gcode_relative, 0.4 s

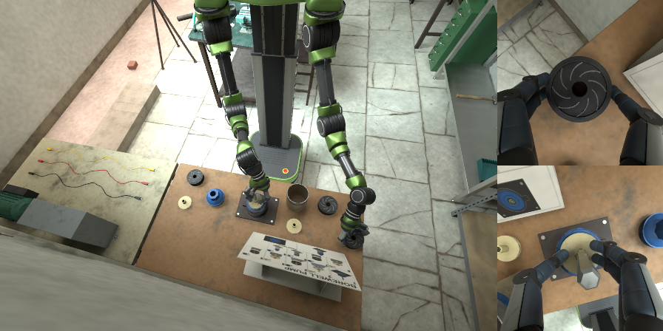R 676 63 947, 36 -13 -92, -17 -98 8, 31, tips 0 -25 145, 12 22 146, -12 24 146. L 728 518 847, 32 32 -89, 70 -71 0, 84, tips 0 50 145, 12 -50 147, -12 -51 147. Base. Camera 1019 225 1961, -44 -21 -87, -24 96 -10

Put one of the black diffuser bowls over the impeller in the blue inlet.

T1 G91 G1 X-13.2 Y2.5 Z11.0 A0.0 B0.0 C0.0 S36.5
T2 G91 G1 X-1.2 Y-5.7 Z15.7 A-0.1 B-0.3 C-1.5 S67.7
T2 M100 (thumb) 0.0 -17.7 -5.1
T2 M100 (index) 0.0 13.9 -2.6
T2 M100 (middle) 0.0 14.8 -2.7
